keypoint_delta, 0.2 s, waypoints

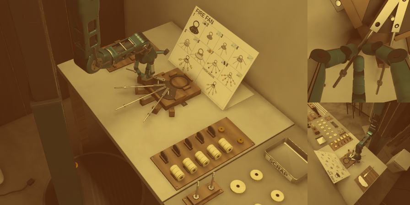R -19 1258 1420, -1 100 0, -37 -1 -93, 10, tips 0 -11 152, 12 7 153, -12 7 153. Base. Camera 1324, 1 71 70, 100 -1 0

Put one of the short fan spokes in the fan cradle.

R502506509496501474504499493t500507497i496498499m502499499 B500500500
